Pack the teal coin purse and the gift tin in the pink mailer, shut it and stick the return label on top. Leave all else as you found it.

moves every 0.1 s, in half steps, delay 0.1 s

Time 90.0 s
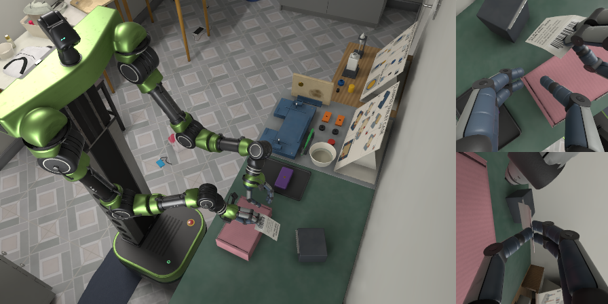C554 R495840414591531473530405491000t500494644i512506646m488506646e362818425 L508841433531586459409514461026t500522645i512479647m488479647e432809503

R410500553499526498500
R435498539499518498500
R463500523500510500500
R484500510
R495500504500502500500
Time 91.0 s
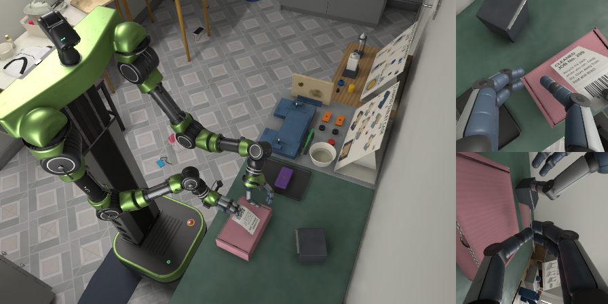C554 R480841423586531459528405487000t500494644i512506646m488506646e353819425 L507841432530586460409514462026t500522645i512479647m488479647e432809502

R491546503506500513500 L459524436511508509500
R489546504509498520500 L452532427513510508500
R485542507512498523500 L453534429513510508500
R487534506511500521500 L460540444511508507500
R490526508510500518500 L473542463
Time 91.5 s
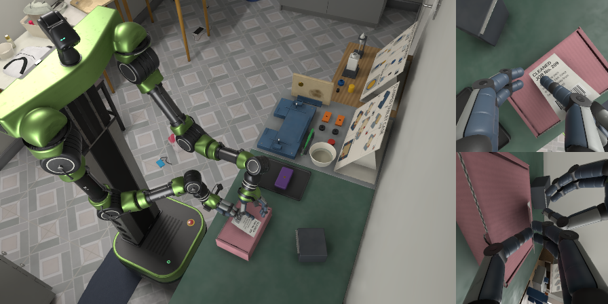C554 R478851424581543462539410482000t500494644i512506646m488506646e355819425 L499848419523591465406512469026t500522645i512479647m488479647e434805494

R493516504 L480544479503502503500
L486544490
L490540495
Rt500508496i500491495m500492496 L491536497
Rt500503499i500497499m500497499 L495524497
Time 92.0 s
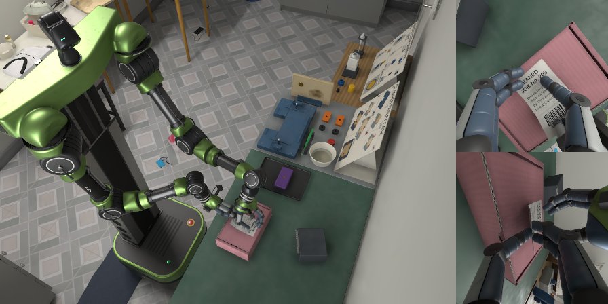C554 R477854424579550463545413478000t500494644i512506646m488506646e356819425 L496857414520592467405510471025t500521645i512479647m488479647e433805492

Rt500499500i500501500m500501500
Rt500498500i500502500m500502500 L496518501t500502501
Rt500497500i500503500m500504500
Rt500496500i500504500m500505500 Lm500502501
Rt500493500i500506500m500506500 Lt500503502
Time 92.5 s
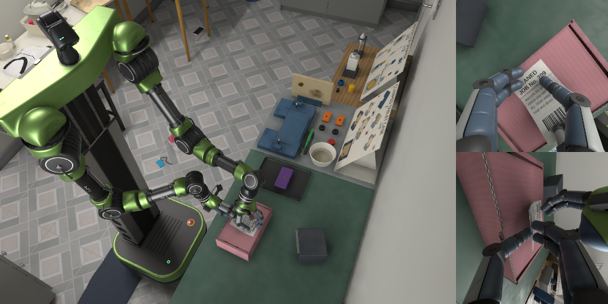C554 R476854425579550463545413479001t500491644i512509646m488509646e356819425 L495857414521592467405511471025t500520645i512479647m488478646e433805492

Rt500492501i500505500
Rt500492501 Lt500504502
Rt500494501
Rt500496501i500501500 Lm500503501
R496500501m500501501 Lt500505502
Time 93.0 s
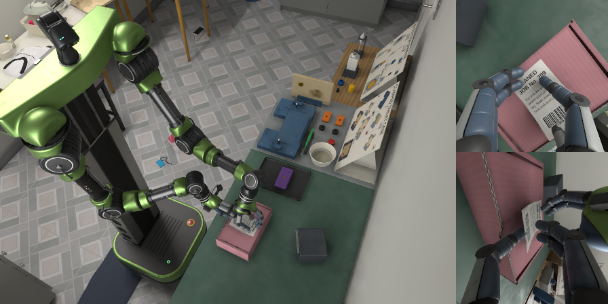C554 R476854425579550463545413479016t500481645i512514646m488514646e356819425 L495857414521592467405511471025t500520645i512479647m488478646e433805492

R492500503t500500501
R491500505
R491498505t500502500 Lt500505501
R489498506501500502500t500503499
R489498506t500503499 Lt500505501
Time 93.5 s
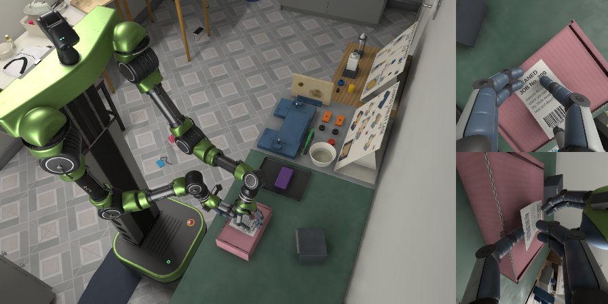C554 R476854425579549463544413479018t500480647i512515646m488515647e355819425 L496857414521592467405511471025t500521645i512479647m488479646e433805492

R487500506t500503499 Lt500505502
R487498506t500503499
R487498506
R485498507t500503498 Lm500501501
R485498507
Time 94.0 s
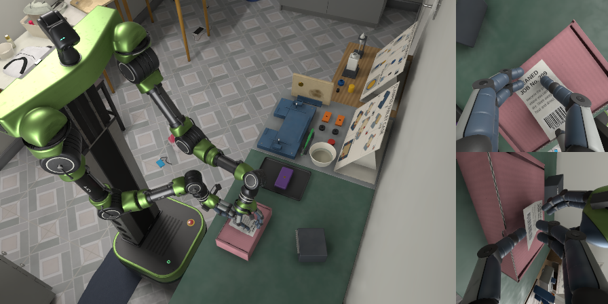C554 R475854426578550463545413478015t500483646i512515646m488515647e354819425 L495857414521592467405511471026t500522645i512479647m488480646e433805492

R482498510 Lm500500501
R477498512t500501499
R473498513 Lm500499501
R469500515t500499501
R468498517 Lm500499501
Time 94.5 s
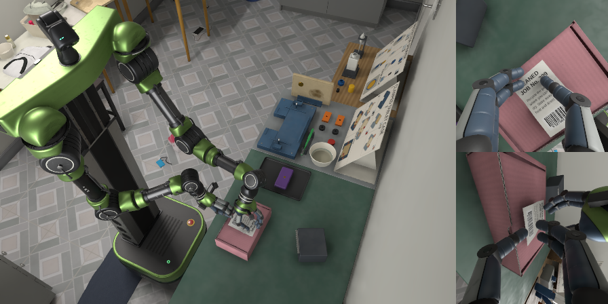C554 R470854428578550463545413478013t500485645i512515646m488515647e351819425 L495857414521592467405511471026t500522646i512479647m488480647e433805492

R475498515
Lm500498501
hold
hold
hold
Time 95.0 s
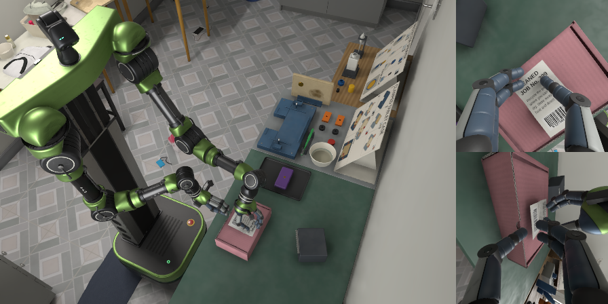C554 R466854430578550463545413478014t500484646i512515646m488515647e348819424 L495857414520592467405510471026t500522646i512479647m488480646e433805492

Lm500498501
hold
R501502497
Lm500497501
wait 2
R484492497t500496500i500504500m500504500 L493496504499496498500
R465482491t500488500i500513500m500512500 L484478508496490495500m500497502
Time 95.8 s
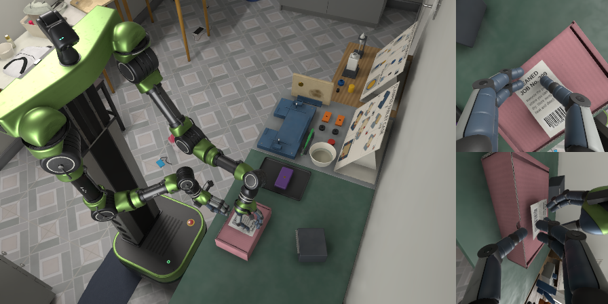C554 R466854430578550463545413478015t500483646i512515646m488516647e348819424 L495857414521592467405510470026t500522646i512479647m488479646e433805492

R443470475t500483500i500518501m500517500 L464476518491480492500
R428458461 L444482529486474490500t500501500m500501500
R424450443i500508500 L444504529488476489500t500497499m500502499
R427446434 L461520522491482492500
R434448429 L482522510494490496500t500497499
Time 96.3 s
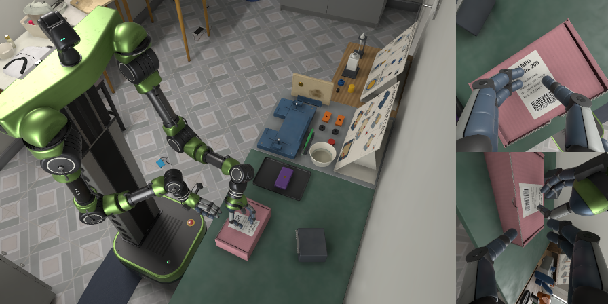C554 R453845421578550464545414478049t500466646i512532647m488532647e334818421 L487855419531588464411513456028t500524646i512479647m488478647e420813502

R444454432 L495514504
R454464446 L495494504497494497500
R466474461 L488478508496488495500
R478484480 L468476517492480490500
L450488527490474489500
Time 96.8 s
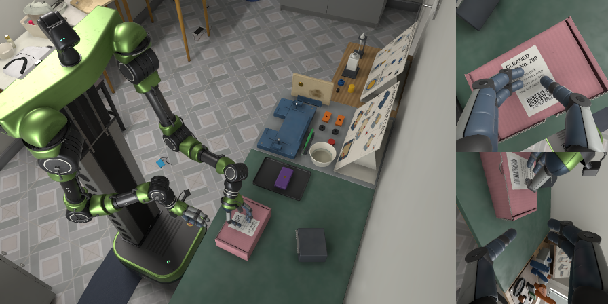C554 R444838410578550464545414478050t500466646i512533647m488533647e325817423 L485855420536586464415514449026t500522646i512479647m488479647e415815505

L452510527490476489500
L467524520491482492500
L485524511
L495510504
L497484503
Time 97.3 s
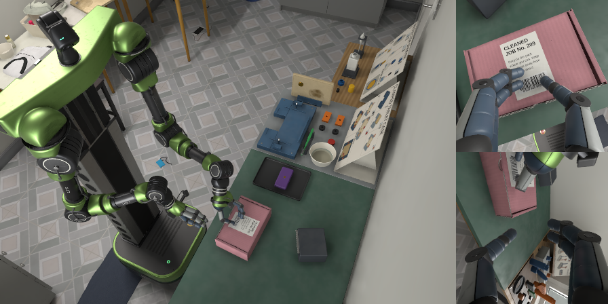C554 R444838410578550463545414478050t500466646i512533647m488533647e325817423 L479857423545582465423516438026t500522646i512479647m488479647e405818513

L497462505t500504500i500496500m500496500
L496440518t500512500i500488500m500488500
L494430538
L491426562
L489424582
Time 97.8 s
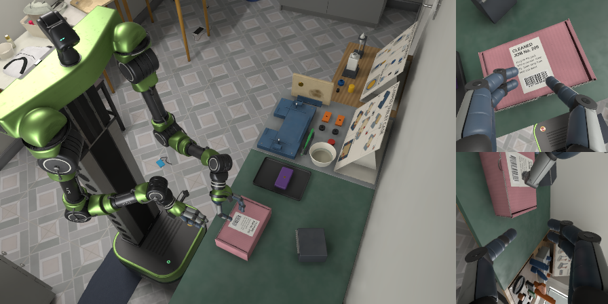C554 R444838409578550463545414478050t500466646i512533647m488533647e325817423 L478846428545582464423516438048t500533646i512468647m488468647e404818515

L488426590
L490430588
L490444571
L493460553
L496478531
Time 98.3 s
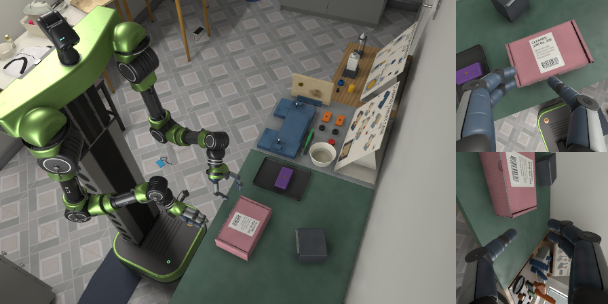C554 R444838410578550463545414478050t500466646i512533647m488533647e325817423 L476833445545582464423516438050t500534646i512467647m488467647e399819520

hold
hold
hold
hold
hold
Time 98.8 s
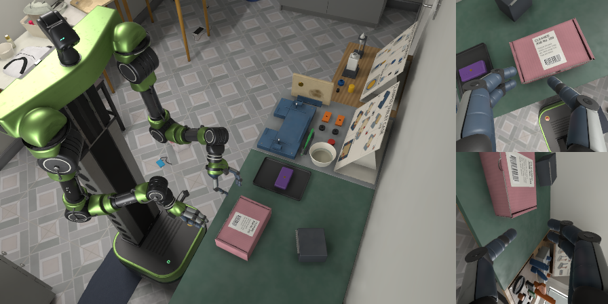C554 R444838410578550463545414478050t500466646i512533647m488533647e325817423 L476832446545582465423516438050t500534646i512467647m488467647e399819520

hold
R496498501 L498498501
hold
hold
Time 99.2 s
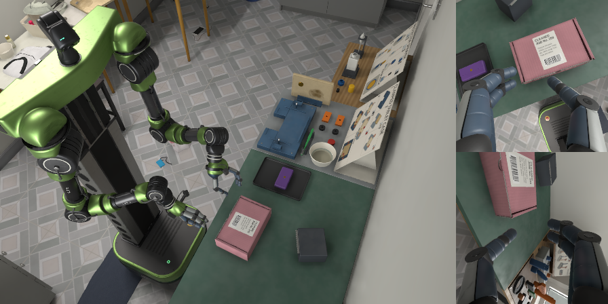C554 R444838410578550463545414478050t500466646i512533647m488533647e325817423 L476832446545582465423516438050t500534646i512467647m488467647e399819520

hold
hold
hold
hold
hold
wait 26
done
